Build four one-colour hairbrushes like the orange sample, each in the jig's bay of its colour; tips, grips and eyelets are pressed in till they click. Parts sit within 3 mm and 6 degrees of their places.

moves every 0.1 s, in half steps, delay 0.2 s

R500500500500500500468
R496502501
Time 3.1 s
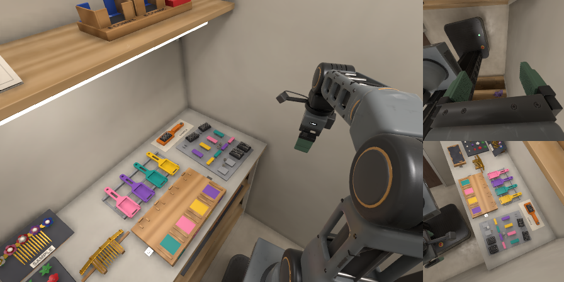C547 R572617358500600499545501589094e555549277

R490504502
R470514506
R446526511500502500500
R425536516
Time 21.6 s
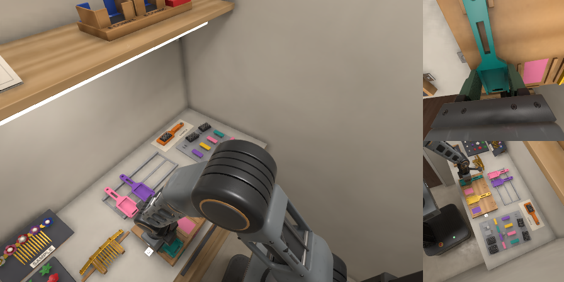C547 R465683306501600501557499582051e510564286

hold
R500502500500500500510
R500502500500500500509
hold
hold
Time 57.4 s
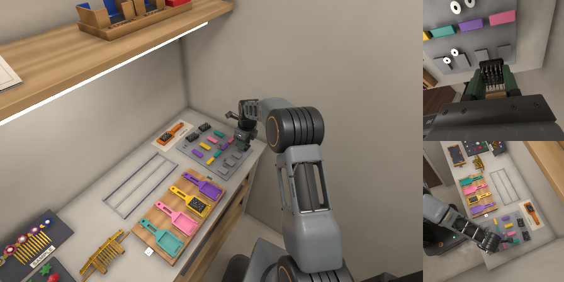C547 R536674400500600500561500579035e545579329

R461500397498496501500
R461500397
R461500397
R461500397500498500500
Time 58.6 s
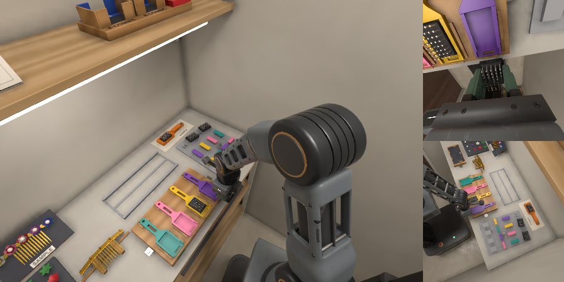C547 R515676343500600500557500582035e537557299

R501506502
R500502500
hold
hold
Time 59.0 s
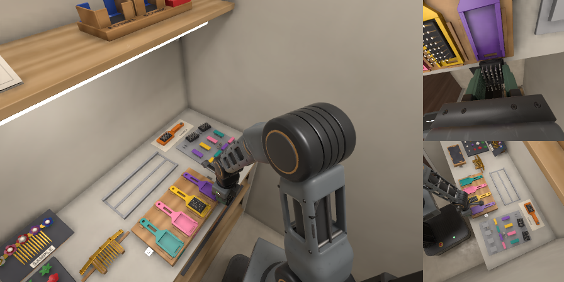C547 R514679342500600500557500582035e536558301

R502500499499500498500
R502500499497500497500
R502504499497500497500
R502508499499498496500
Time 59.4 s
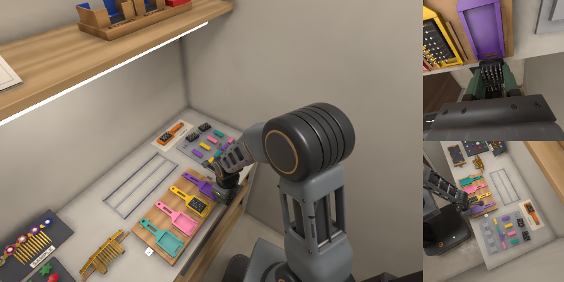C547 R515679342501600500558500582035e536558301

R501512497
R499514498
R500510500
R499506503
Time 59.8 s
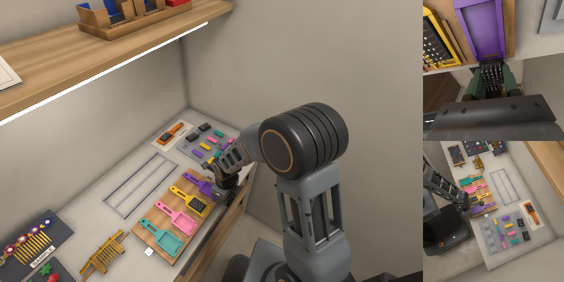C547 R515681342503600499557500582035e535559302

R495502504
R490502508
R484502510
R483502511
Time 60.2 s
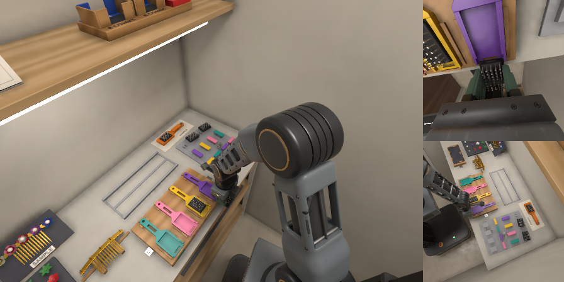C547 R514682342503600499557499582035e534560304

R486502509
hold
R497502503
hold
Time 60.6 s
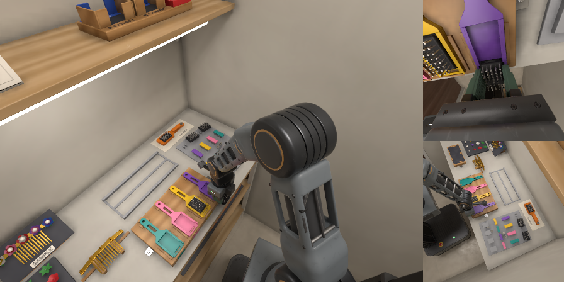C547 R511682345503600499557499582035e532561305

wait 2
R498502501
R494502502
R484502510501500502500
R474502518
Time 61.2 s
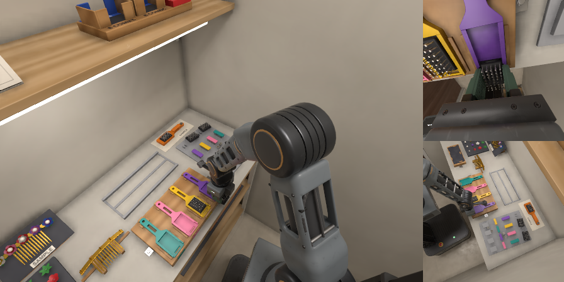C547 R511682345503600499557499582035e532561305

R470500522501500502500
R468500522
R468500522501500502500
R471500519501500504500
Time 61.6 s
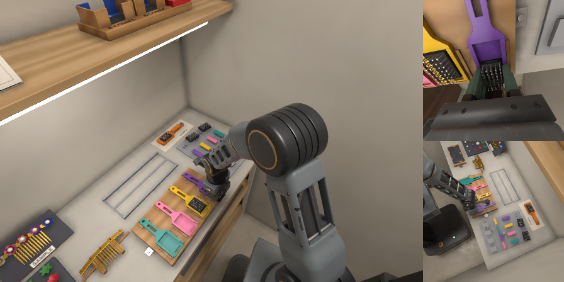C547 R506682348502600499557500582035e530563306

R481500513
R490500508
hold
hold
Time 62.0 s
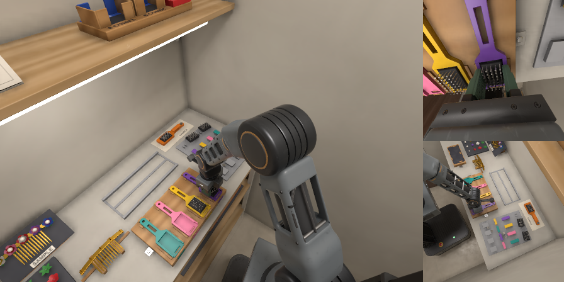C547 R500682352500600500557500582035e528565308

R497500503500500500510
R497500503500500500507
hold
hold
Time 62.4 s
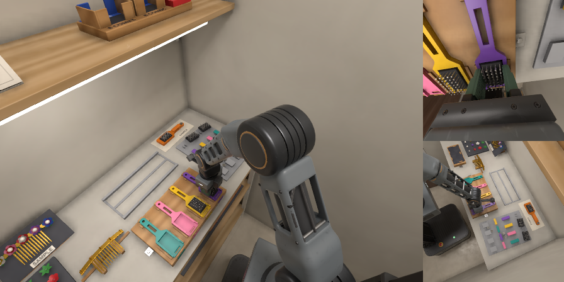C547 R500682352501600499557500582035e527565309

hold
hold
hold
hold
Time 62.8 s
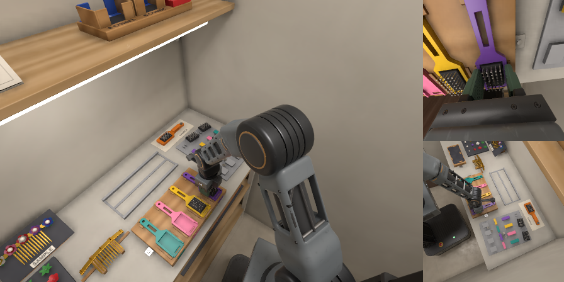C547 R500682352500600499557500582042e527565309

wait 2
R500492500
R500478500
R500452500
R500428500
R501416497
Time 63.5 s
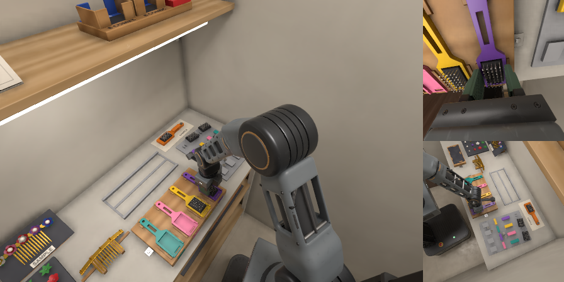C547 R500679352500600499557500582042e528564308

R500418500
R500442500
R500468500
R500488500500500500500
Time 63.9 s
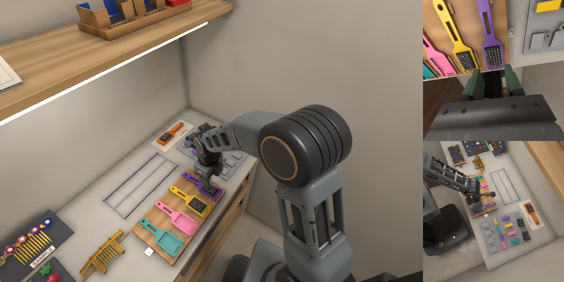C547 R500662352500600500557500582042e534558299

hold
hold
hold
B498500504
B491500515
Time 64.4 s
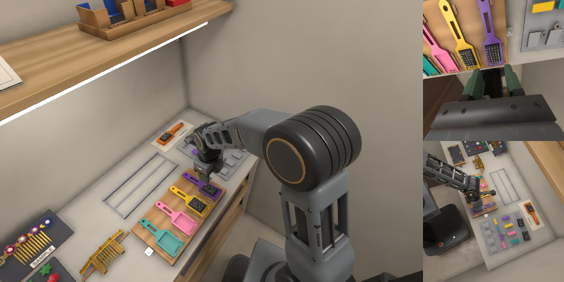C547 R500659352500600500557500582042e535556296

B482500531
R501498497 B473499547
B466498559
R499500498 B462498567
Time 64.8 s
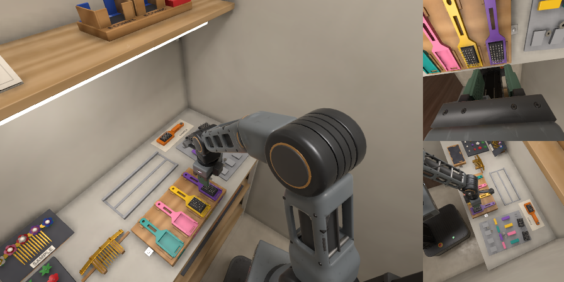C547 R499660348500600500553500585042e537556294

R499500498 B459497570
B459497570
B461497566
B465498558
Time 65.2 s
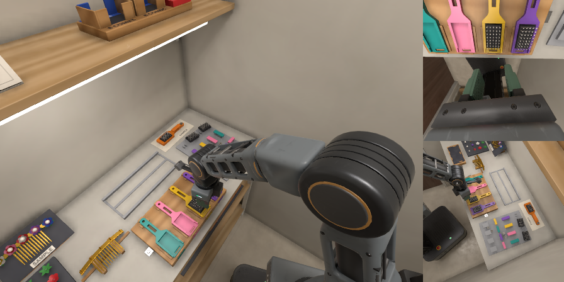C547 R498660327500600500536500593042e546556281

B471498547
B479499533
R499500503 B489499518
R499500504 B497500502
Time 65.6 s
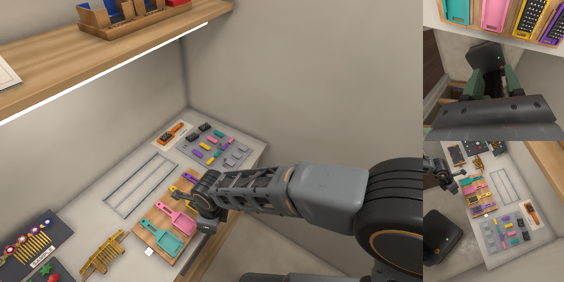C547 R502659308500600500519500598042e557556271

B500500491
B501500481
B500500472
B500500463
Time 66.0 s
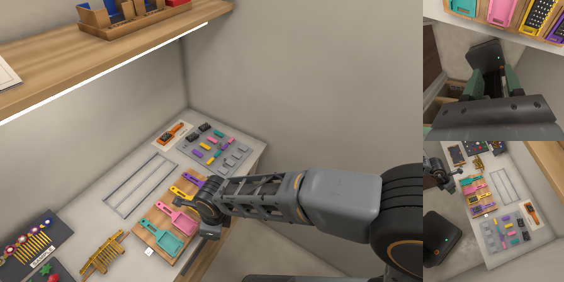C547 R503659306500600500517500599042e559556270

B500500455
R501500502500502500500 B500500446
B500500439
R503500501 B500500433
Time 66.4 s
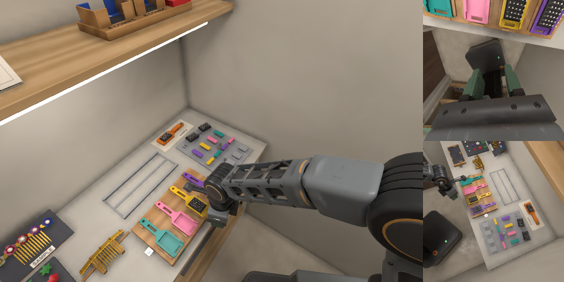C547 R510659316500600500527500596042e561556275

B500500429
B500500424
B500500420
B500500418
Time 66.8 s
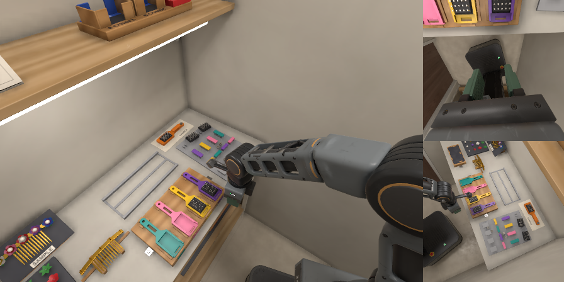C547 R524659333500600500546500589042e567556283

B500500418
B500500418
B500500419
B500500422
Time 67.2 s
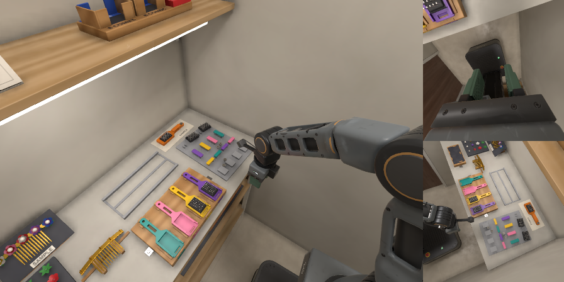C547 R546659350500600500566500575042e575556290

B500500426
B500500431
B500500436
B500500444
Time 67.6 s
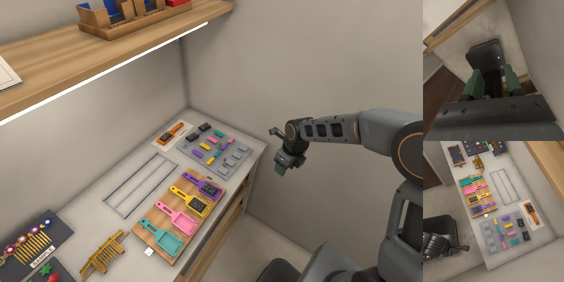C547 R571659360500600500582500558042e585556296

B500500452
B500500461
R498500501 B500500469
B500500477
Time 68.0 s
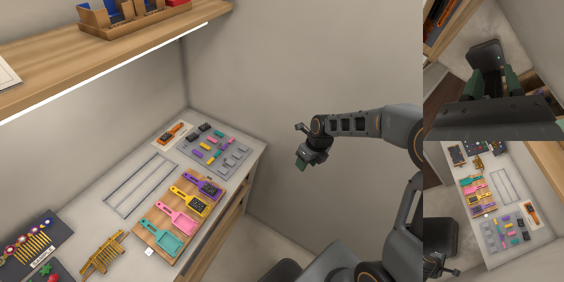C547 R590659364500600500590500543042e593556298

B500500487
R497500499 B502499498
B511500510
B525500523
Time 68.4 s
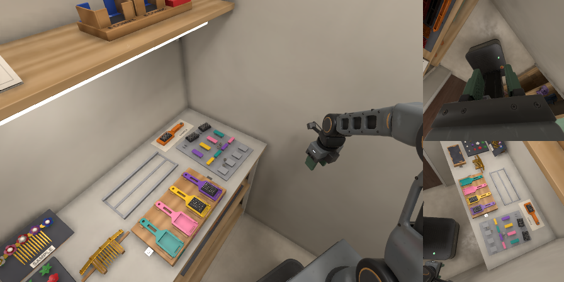C547 R598659365500600500593500536042e596556299

R497502503500498500500 B539501535
B549502543
B557502550
B560503550
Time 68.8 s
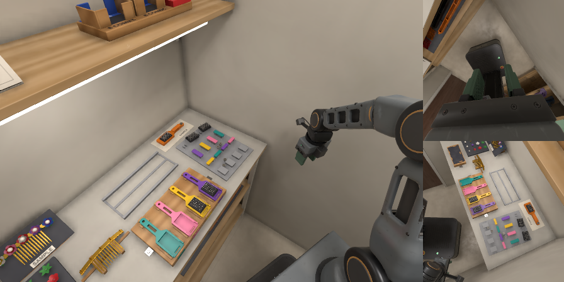C547 R587659373500600500591500541042e589556307

B558502549
B553502544
B544502536
B531501527
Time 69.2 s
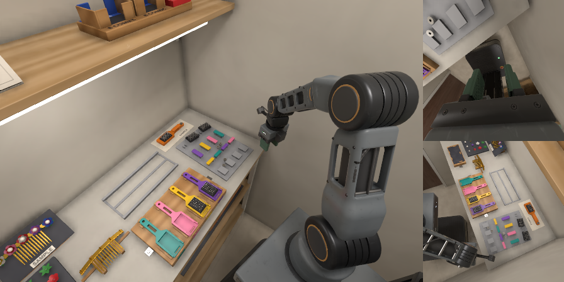C547 R556660390500600500584500555042e567556325

B516500513
R504498499
hold
hold
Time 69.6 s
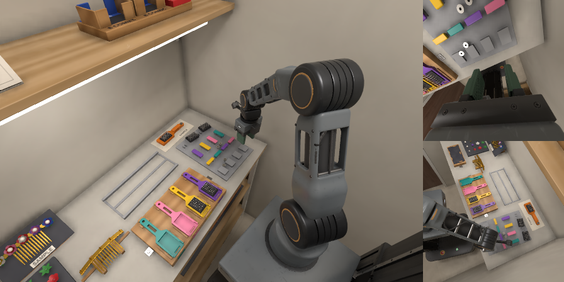C547 R537660398500600500579500561042e554556334

hold
R499500503500502500506 B500500500
R496500506500506500500
R486504514500514500500
